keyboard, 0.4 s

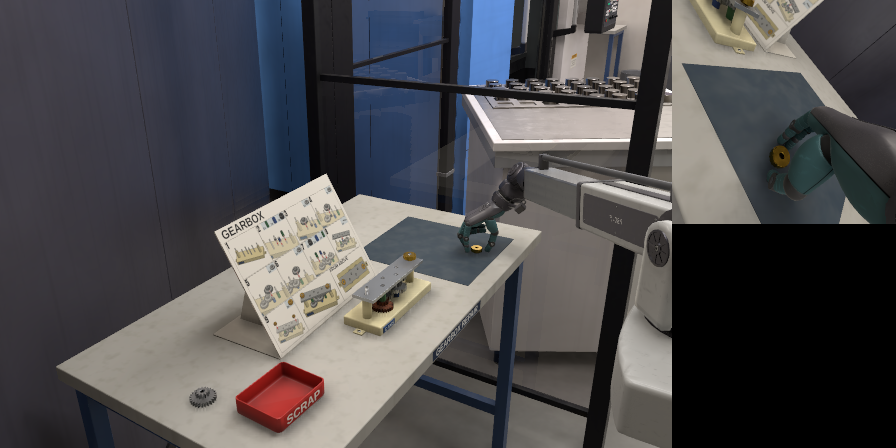R 370 761 1590, 0 100 0, -99 0 13, 40, tips 15 20 122, 24 75 123, 7 76 123, -8 30 74, -18 32 66. Base. Camera 778, -1 39 92, 100 3 0

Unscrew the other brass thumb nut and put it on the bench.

> r39 x1 ring 0 1 4 little 0 0 4
